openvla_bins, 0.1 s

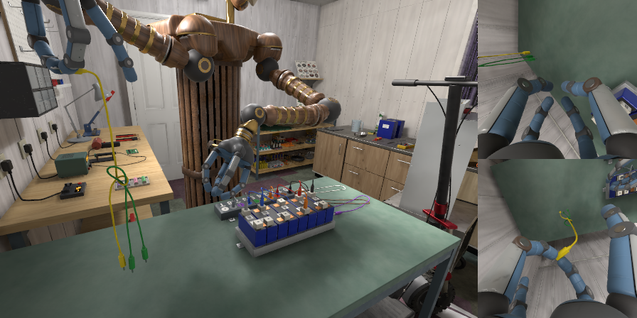R -276 -136 366, -1 95 32, 85 18 -50, 6, tips 0 -12 162, 116 0 177, 0 13 163, -115 0 177. L -65 95 699, -40 86 -32, -30 20 93, 30, tips 0 25 179, 25 0 179, 0 -25 178, -25 0 179. Base. Camera 529, 1 -94 -33

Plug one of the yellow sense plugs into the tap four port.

128 127 128 128 128 128 0 128 128 128 128 128 128 128 128 128 128 128 128 128 128 128 128 128 128 39 128 128 128 128 128 128 128 128 128 128 128 128 128 128 128
